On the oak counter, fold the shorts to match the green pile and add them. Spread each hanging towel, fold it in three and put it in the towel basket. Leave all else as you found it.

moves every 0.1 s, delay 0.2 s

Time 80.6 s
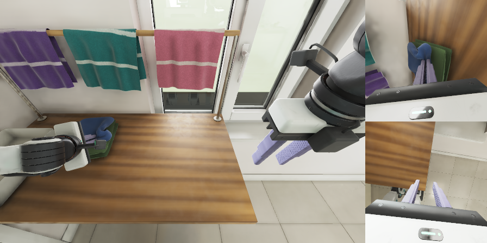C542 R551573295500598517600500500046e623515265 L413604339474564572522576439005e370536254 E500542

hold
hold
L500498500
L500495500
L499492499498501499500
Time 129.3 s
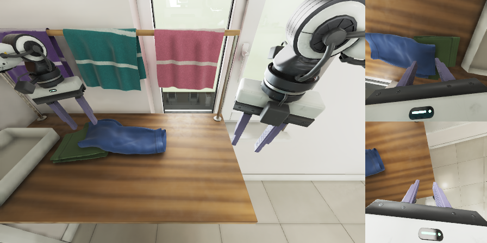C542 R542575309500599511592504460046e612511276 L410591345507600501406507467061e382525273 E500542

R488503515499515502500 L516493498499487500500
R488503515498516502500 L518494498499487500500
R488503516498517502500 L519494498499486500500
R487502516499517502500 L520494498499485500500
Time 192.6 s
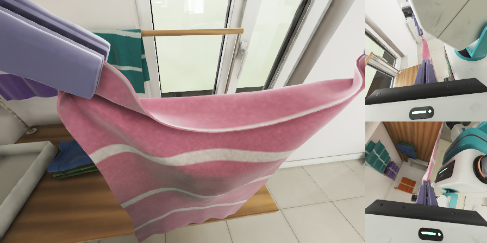C542 R534507274416553495517517403002e632529255 L490509269583554515506518402003e372514250 E500542

hold
hold
hold
hold
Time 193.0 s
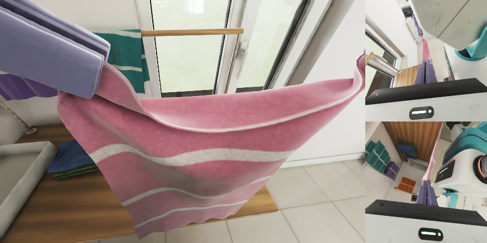C542 R534507274416553495517517403002e632529255 L490509269583554515506518402003e372514250 E500542

hold
hold
hold
R502502498 L499501498499499499500
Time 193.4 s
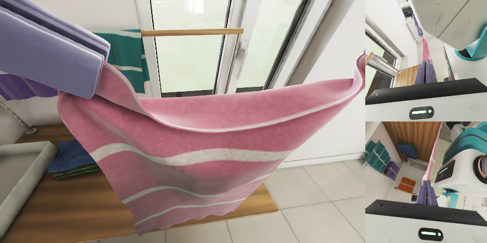C542 R534507274416553495517517403002e632529255 L490509269583554515506518402003e372514250 E500542

R505503496499500501500 L499502495499499498500
R507505493499500502500 L499504492499499498500
R508508492499500503500 L498506492499499497500
R508510494 L498507493499499497500
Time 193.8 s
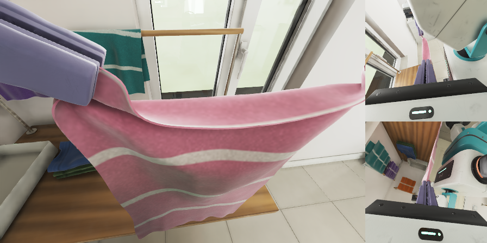C542 R536508272415552494516516403002e634531251 L490510267584552515508516402003e371516248 E500542

R506510496498501501500 L498508494
R503512498 L499510497498499500500
R501514500498501498500 L499512500497499501500
R500515502497501496500 L499515502497499503500
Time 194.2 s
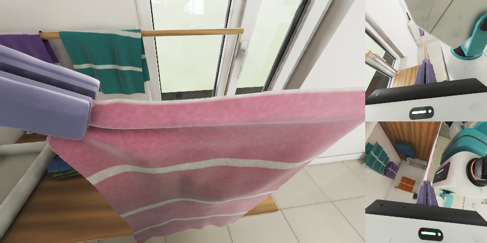C542 R538513270413549494515515402002e637534242 L489513264585550516510515402003e368520244 E500542

R501517503497502495500 L499517503496498504500e498500498
R501518503497503496500 L499519503495497503500
R500519504496503496500 L499519504496497503500
R499520509496503497500 L498520509495497502500
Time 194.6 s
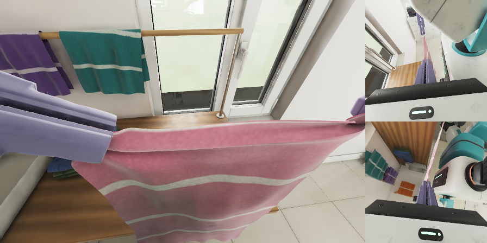C542 R538521271416554494513509401002e638535240 L489521265583554515512509401003e368521244 E500542

R499520515495503499500 L497521515495497500500
R498521522494504501500 L496521522494496498500
R497522529493505501500 L496522528493494497500
R497522534492506502500 L495523534493494497500
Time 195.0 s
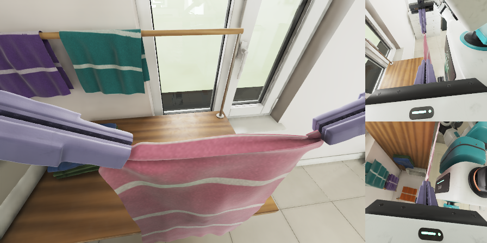C542 R537530278416555494508501400002e638536240 L488530272583555514516501401003e367525243 E500542

R497522536492507502500e498505512 L495523536493493496500
R497523536492508501500e498504512 L495523536493492497500
R496524535493508500500e497504513 L494523535494492498500
R496524533494509499500 L495523533493492499500
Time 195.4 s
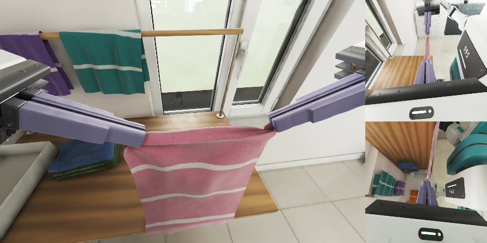C542 R535540293415552495499488401002e636539245 L486541287584552516526488404003e366530243 E500542

R497523532494509499500 L495523532493491500500
R497523531493510498500 L496524532493490500500
R497524531492511498500 L496525532492489500500
R497524531492511497500 L495524531491489501500
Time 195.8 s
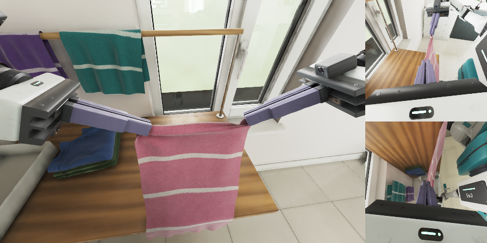C542 R533551307415553500486478404002e634542252 L484551301582553521537477410003e367532247 E500542

R497524531492511497500 L495524531491489501500e504498512
R497525531492511497500 L496525531492489501500e505497513
R497525530492511497500 L496524530492489501500e506498514
R497524529493511498500 L496524529492489500500
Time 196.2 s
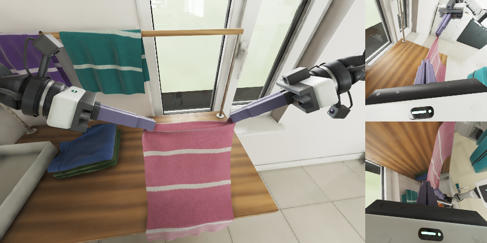C542 R532562321418557507469466411002e631544259 L483562315578557526551466421003e369532253 E500542

R497523529494511498500 L496523529493489500500
R497523528494510498500 L496523528495490500500
R497522527495510499500 L496523527495490501500
R497523526497510499500 L496523526496490501500
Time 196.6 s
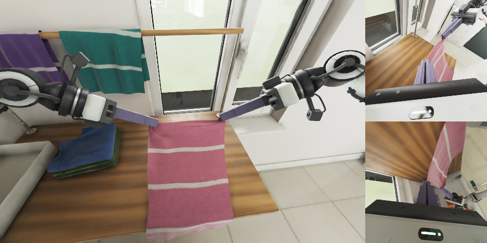C542 R530572334421560513455458421002e627547266 L481572328574560532563458434003e372532260 E500542

R497522525498509499500 L497523526498490501500
R496522525499510498500e493502509 L497522526499490502500
R497523526501510497500e493500509 L496522525500490503500
R498522525502510497500 L496522524500490504500
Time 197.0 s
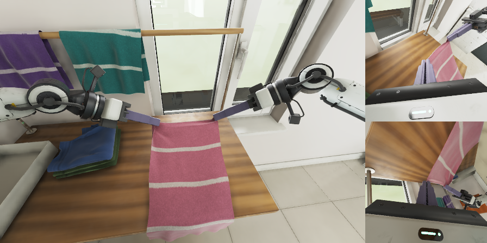C542 R529583346425563522443456430002e623549270 L480583340567563539572456446003e376533266 E500542

R498522524501511496500 L497522524501490504500
R498521523501510496500 L497521524501490503500
R498520522502509497500 L496520522501491503500
R498519521501508498500 L497519520500492502500
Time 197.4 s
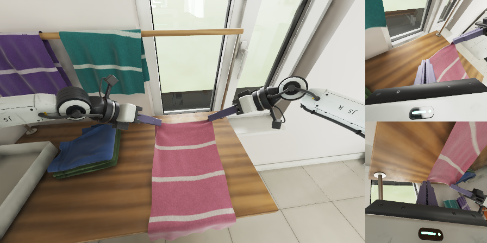C542 R528593357433566533431461439002e619550275 L478593350557566549582461458003e381533273 E500542

R498518519500507499500 L497518519500493501500
R498517518500506500500 L497517519500494500500e509506510
R498517518500506500500 L497516518499494499500
R498517518499506500500 L497517518499494499500
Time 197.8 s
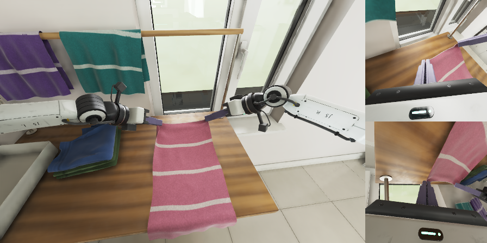C542 R527601365438567541425462446002e615553279 L477601359550567555586462467003e385537278 E500542

R498517518499506501500 L498517518499495499500
R499515516499505501500 L498515516499495499500
R499513514499504501500 L498512514500496499500
R499509510499503500500 L498509510500497500500
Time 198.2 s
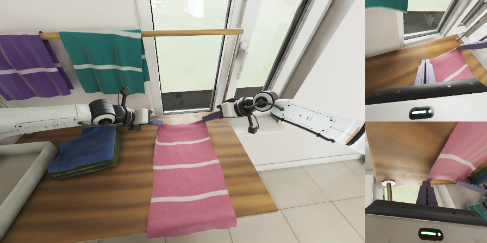C542 R526609373440567544421460453002e610556282 L476609367547567557588460475003e389541282 E500542

R499506506500502500500 L499506506500498500500
R500503503 L500502503
L500501501500499500500
hold
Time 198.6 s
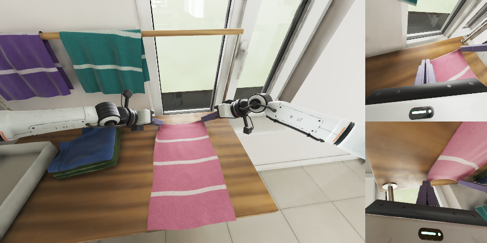C542 R525612376441567546420460456002e607558284 L476612370546567559589460477003e391543283 E500542

hold
R500500503501501499500 L499500502501500500500
R499500506502501499500 L499500506502499501500
R499501509503502498500 L498501509503498503500
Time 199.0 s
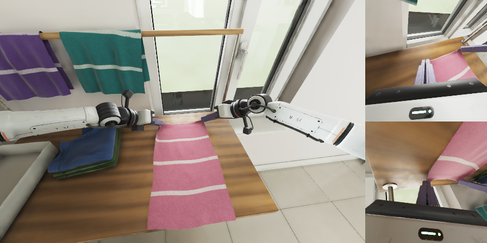C542 R525612377442567547419460456002e607557284 L475612370545567559589460477003e391543283 E500542

R499501511504503498500 L499501511503498504500e505500504
R499500511504502498500 L498500510503498503500e505500504
R500500508504502498510 L498500508503498503510e503502502
R501499505503502498508 L498500505502498503507
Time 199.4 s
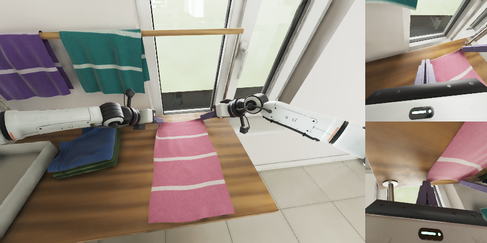C542 R525612382446566552417466457002e605557286 L475612375540566564591466478003e393544285 E500542

R503500502502501498515 L498500502502498502515
R503499501 L497500501
R503499501501501499522 L496499500501499501513
R503498501501501498500 L496498500501500502500
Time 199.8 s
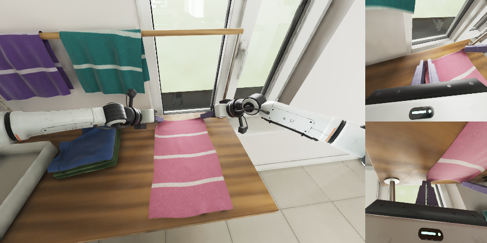C542 R526612383448565555415468457013e605557286 L474612376537565566593468479009e394545285 E500542

R504499501501501498500 L496499500500500502500
R506498501 L495498500500499502500
R507497501501501498503 L493496499500499502503
R508495502 L492494499500499502500
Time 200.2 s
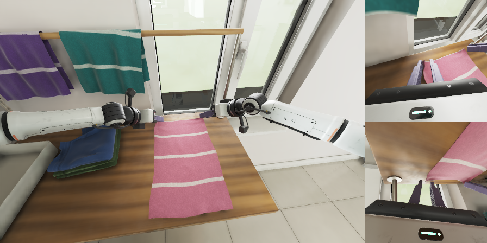C542 R527611383450566556414471458025e606556285 L472611376534566567594471480026e393545285 E500542

R508495501500501498500 L492495500500499502500
R507495501500501498500 L494497500500499502500
R504496501 L495497499
hold
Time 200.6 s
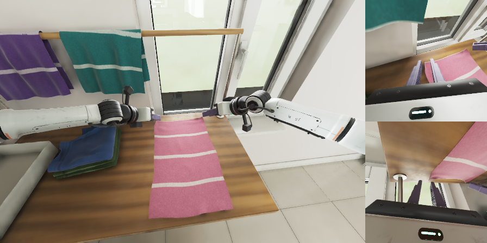C542 R531609384453567558413474459028e607554285 L468609376531567567595474481029e392543284 E500542

hold
hold
R503496500500498497503 L497496499499502503503
R506491499500496494505 L494490497499504506505
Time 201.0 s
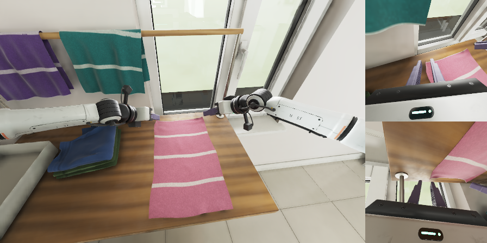C542 R531608384453567558413474459028e607554285 L468609376531567567595474482029e391543284 E500542

R507486497500494492500e501494500 L493485496498506508500e500478500
R507484495500492490500e501483502 L494484495497508509500
R506485493499492490500 L498485493497508509500
R503485490499492491500 L501487490497508509500
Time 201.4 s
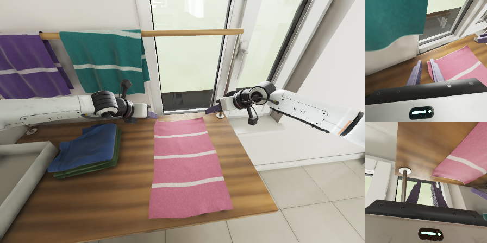C542 R535602382457573553415487449033e608549286 L465602374529573562595486472034e391535283 E500542

R500488486500492491500 L503487487497508509500
R500489483500492491500 L504488483497509509500
R500490481499491491500 L505490480497509509500
R499491479498490491500 L505492479497509508500
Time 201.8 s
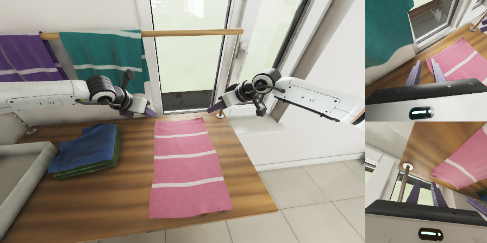C542 R535597376461579548421498439033e609543286 L466597367526579555592498460034e392528283 E500542

R499493478498489491500 L505494478496510508500
R499495477498489490500 L504495478496511509500
R499496474498488490500 L505496476496512510500e503487499
R498496472497487490500 L505496473495513510500e505486500
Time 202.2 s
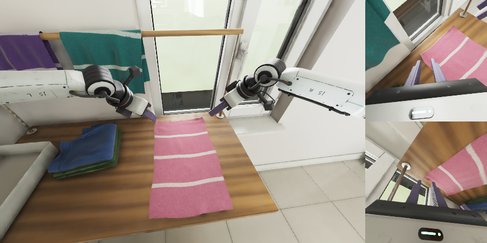C542 R535594367465585541431506428033e610539285 L468594358524585548585506448034e392524283 E500542

R498497471497486489500 L505496471494514510500e505488500
R497497469497486489500 L505497470494514510500
R498498468497486489500 L504497469495514510500
R498497468497486490500 L505497468495514509500
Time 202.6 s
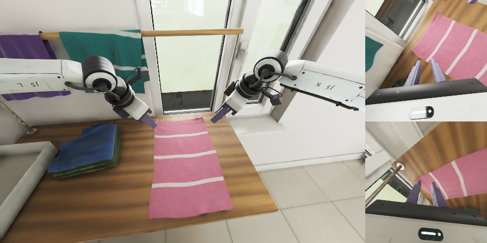C542 R534592352474592530452514414033e610535284 L471592344518592535568514428034e394518282 E500542

R497498467496487491500 L506498468494513508500
R498498467496487491500e500489499 L506499469494512508500
R499499468497488493500 L505499469495512506500
R499500468497490494500 L505500469496511504500
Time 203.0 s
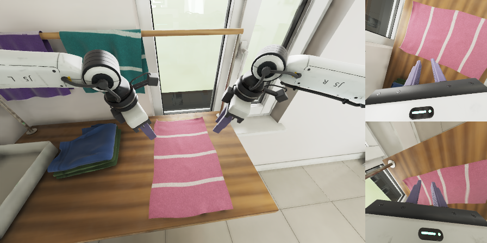C542 R533591337482596521473516405033e610531284 L473591330512596525550516415034e397515283 E500542

R499501467497491495500 L506502468497509504500e502494499
R499503466497491497500 L507503467497509503500e504494500
R499506464497491497500 L507505466496509502500e502496500
R499508462497491497500 L507508465496509502500
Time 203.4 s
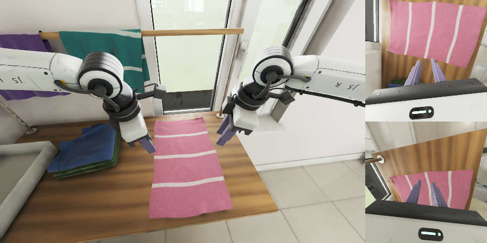C542 R533592324485598516486514402033e612529283 L476592317511597520538514409034e397512282 E500542

R499510461497491498500 L507510463497509502500
R500511461497492498500 L507511463497508502500
R500513463498492498500 L507513465497508501500
R500514465498492498500 L507514467497507501500
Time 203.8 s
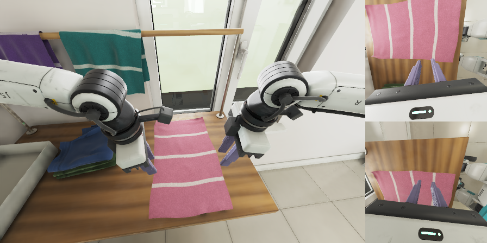C542 R533597305487599511501511401033e614531281 L479597299510599513523511403034e399512284 E500542

R500515467497494498500e502501499 L506515469497506501500
R501515471497495499500 L505515473498505501500
R501514477 L504515478498503500500e510502506
R501515482499498500500 L503514482499502500500
